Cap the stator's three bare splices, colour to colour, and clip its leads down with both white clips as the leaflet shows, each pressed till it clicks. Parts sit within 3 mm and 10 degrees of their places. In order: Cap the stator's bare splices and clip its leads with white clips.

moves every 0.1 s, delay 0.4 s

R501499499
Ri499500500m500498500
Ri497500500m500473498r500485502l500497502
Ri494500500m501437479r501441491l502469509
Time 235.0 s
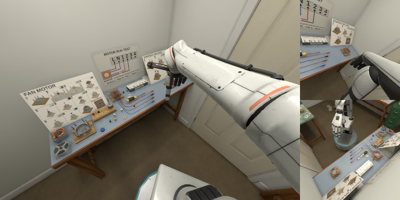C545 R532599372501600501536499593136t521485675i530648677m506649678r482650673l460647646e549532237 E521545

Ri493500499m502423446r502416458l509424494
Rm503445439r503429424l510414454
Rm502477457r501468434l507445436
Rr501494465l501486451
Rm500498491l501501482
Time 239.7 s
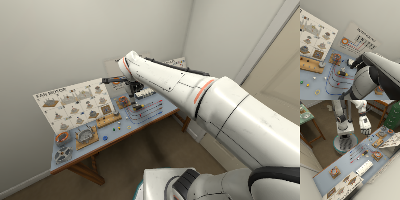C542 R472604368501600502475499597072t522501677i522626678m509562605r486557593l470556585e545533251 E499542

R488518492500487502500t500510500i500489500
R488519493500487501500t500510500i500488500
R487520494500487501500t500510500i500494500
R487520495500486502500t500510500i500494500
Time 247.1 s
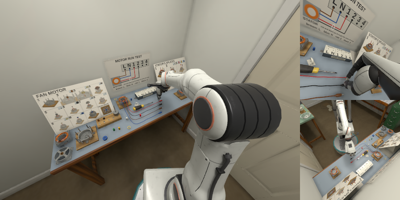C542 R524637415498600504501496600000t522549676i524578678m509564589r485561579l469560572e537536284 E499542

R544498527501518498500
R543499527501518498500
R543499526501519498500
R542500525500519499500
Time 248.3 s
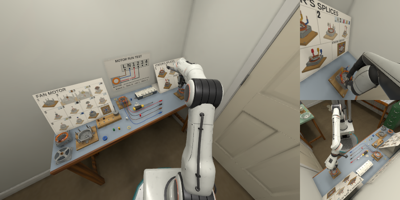C542 R578637449502600503574497567000t522549676i524578678m509564589r485561579l469560572e546558321 E499542

R511507506500504499500
R506505503t503512496
R503503501
hold
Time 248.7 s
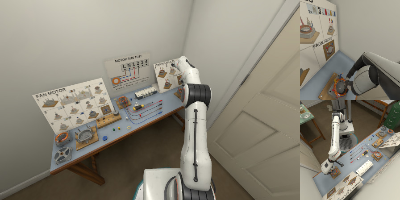C542 R588639456503600502587497549000t522549676i524578678m509564589r485561579l469560572e548571331 E499542

hold
R499499499
hold
hold
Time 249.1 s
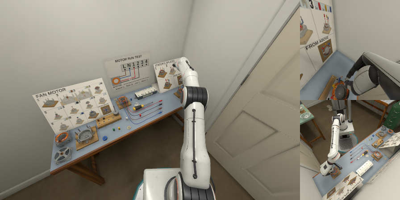C542 R591642457503600502588496547000t523549676i524578678m509564589r485561579l469560572e549573333 E499542

hold
hold
R499499500
hold
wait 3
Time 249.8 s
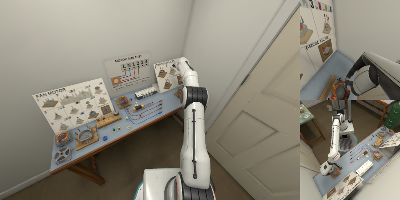C542 R591642457503600502588496547000t523549676i524578678m509564589r485561579l469560572e548573333 E499542

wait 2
R500499495500498497500t502515496i502486495
R499500492500497496500i502485495
R499501494501498497500t502516495
R500502498
R500503499
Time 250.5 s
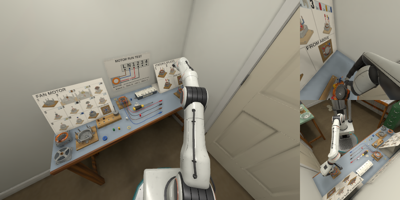C542 R591642457504600502588496548000t523549676i524578678m509564589r485561579l469560572e548572332 E499542

R500503499
R500503499
R500504499
R500506499
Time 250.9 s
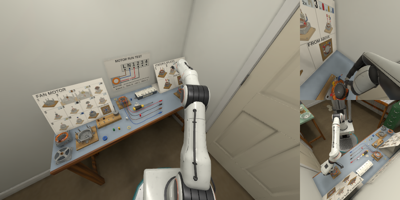C542 R590643456508600503586492550000t523550676i523578679m509564589r485561579l469560572e547569330 E499542

R500506499
R500507499
R501507499
R501508499
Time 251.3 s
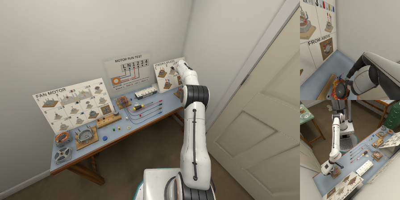C542 R590645456508600503586492550000t523550676i523578679m509564589r485561579l469560572e547569330 E499542

R501511499
hold
hold
R501505498499500500500t502512497i502488496
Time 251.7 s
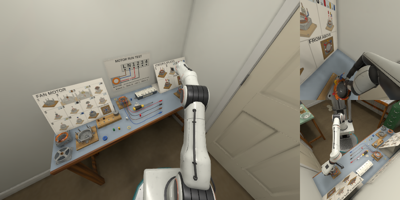C542 R590647456508600503586492550000t523550676i523578678m509564589r485561579l469560572e548570331 E499542

R501500498t501508498i501492497m500499502r500500502l501499502
R501497498m500499503r500499503l501499503
R501495498m500499504r500499503
R501494498
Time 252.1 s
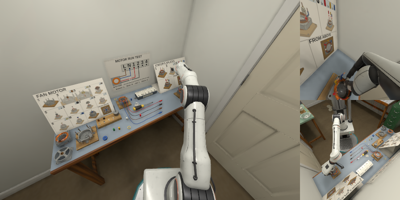C542 R590647456508600503586492550000t522549676i523578678m509564589r485561579l469560572e548570331 E499542

Rt501511497i502491497l501499501
R500495499t501512497i502489497
Rt501513496i502488496m500500499l501500500
Rt501514496i502487495r500500499
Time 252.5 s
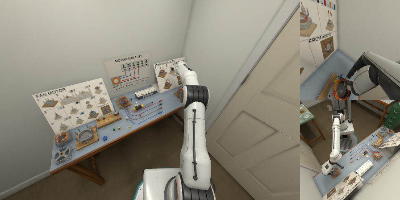C542 R590646456508600502586492550000t523549676i523578678m509563593r485560582l469559575e547570330 E499542

Rt501515496i502485495m500500498l500501499
Rt500512496i501489496
R500497499t500504499i500496499m500500501
R500499499t500499500i500501500m500500501r500500501l500499501
R500498498t500499500i500502500
R499496498t500499500i500502500
R495490496500501501500t500498500i500502500l501500500
R488484492500502501500t500495500i499507500m500500502r500499501l501500501
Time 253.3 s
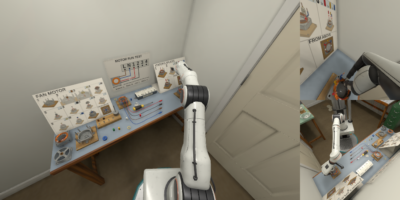C542 R590646456508600503586492550001t523548677i523578679m509563593r486560582l469558575e547570330 E499542

R477482485499504501500t499489500i498516499m500500503r500499503l501498504
R467484479499507501500t499485500i498519500
R461488475499508502500t499489500m500497506r500500503l501498504
R457492473498507502500t500496500i500505500m500498506r500500503l501499504
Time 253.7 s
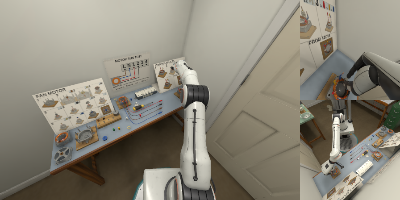C542 R588642454507600503587492549005t523545677i523581679m509563593r486559583l469558576e546567329 E499542

R456496472498506502500t500501500m500498506
R455498472498506502500m500500503r500500503
R456499472498506502500m499500503r500500503l501500502
R456501473498506502500m499501503r500500503
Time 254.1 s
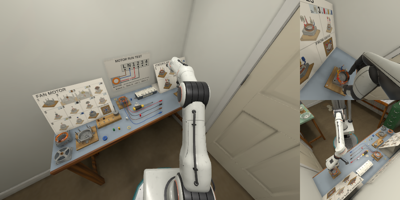C542 R572637445505600502592495540027t521532677i521600678m509561600r486559588l470555581e540559322 E499542

R456502472498506502500l500501502
R457502472498505502500m500501502r500499502
R457503472498505502500m500501501
R457504472498506502500
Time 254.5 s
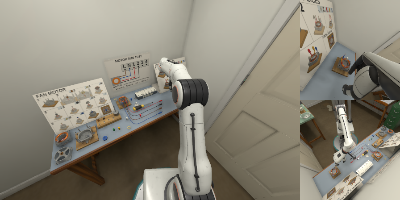C542 R552636433503600502595497531025t522534677i522600678m509560604r486559591l470555584e532553315 E499542

R456504472498506502500r500499501
R457505473498505502500
R456505473498505502500
R457505473498505502500
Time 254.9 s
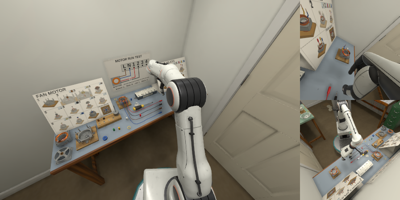C542 R533637421501600501597499523026t522534677i522600678m509561605r486558593l469556585e526549309 E499542

R457506472498505502500
R457506472499505502500
R457506473499505502500
R456507472499505502500
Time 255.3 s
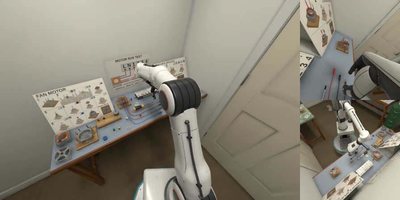C542 R514639410499600500599501516026t522534677i522600678m509561605r486557594l470556585e520548306 E499542

R457508473499505502500
R458507473499505503500
R458507472499506503500
R457508472499506503500
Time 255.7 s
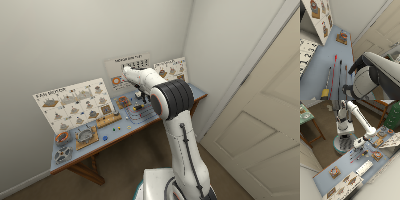C542 R495642398497600501600503508026t522534677i522600678m509561605r486557594l470556585e514548303 E499542

R457509473499506502500
R458509473499506502500
R463509476499506503500
R469509480500506503500
